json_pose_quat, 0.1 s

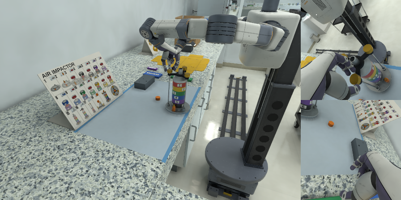R 540 -110 113, 0 0 -100, 66 75 0, 37, tips 15 11 125, 15 82 125, 6 44 74, -10 40 66, -21 39 60. L 513 280 240, 0 0 -100, 83 55 0, 30, tips 17 -24 124, 24 -70 125, 6 -69 125, -10 -43 56, -22 -42 51. Base. Camera 390 1183 567, 21 -84 -49, -97 -24 0
{"right": {"position": [0.540, -0.110, 0.113], "rotation": [0.001, -0.351, -0.936, -0.002], "gripper": 0.037, "thumb": [0.015, 0.011, 0.125], "index": [0.015, 0.082, 0.125], "middle": [0.006, 0.044, 0.074], "ring": [-0.010, 0.040, 0.066], "little": [-0.021, 0.039, 0.060]}, "left": {"position": [0.513, 0.280, 0.240], "rotation": [0.002, -0.472, -0.882, -0.001], "gripper": 0.030, "thumb": [0.017, -0.024, 0.124], "index": [0.024, -0.070, 0.125], "middle": [0.006, -0.069, 0.125], "ring": [-0.010, -0.043, 0.056], "little": [-0.022, -0.042, 0.051]}, "base": [0.000, 0.000, 0.000]}

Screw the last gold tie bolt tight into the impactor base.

{"right": {"position": [0.540, -0.109, 0.114], "rotation": [0.000, -0.351, -0.936, -0.002], "ring": [-0.010, 0.040, 0.065], "little": [-0.022, 0.039, 0.059]}, "left": {"position": [0.512, 0.281, 0.240], "rotation": [0.002, -0.240, -0.971, -0.001], "gripper": 0.031, "thumb": [0.016, -0.023, 0.124], "index": [0.024, -0.069, 0.126], "ring": [-0.010, -0.040, 0.060], "little": [-0.021, -0.040, 0.057]}}
